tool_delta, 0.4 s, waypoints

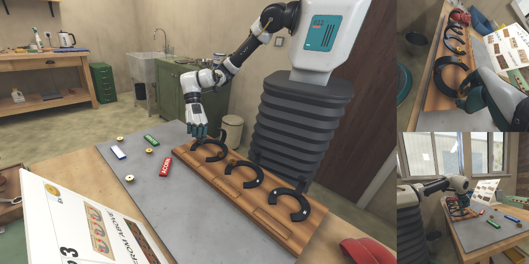R 23 391 631, 0 100 0, 28 0 -96, 16, tips 14 25 124, 18 66 126, 7 45 70, -10 42 62, -21 40 56. Base. Camera 447, 2 50 87, 100 -5 0

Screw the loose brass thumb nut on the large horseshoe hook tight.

R500500500500500500484t490512500i511488499m500500499r500500500l500500500 B500500500
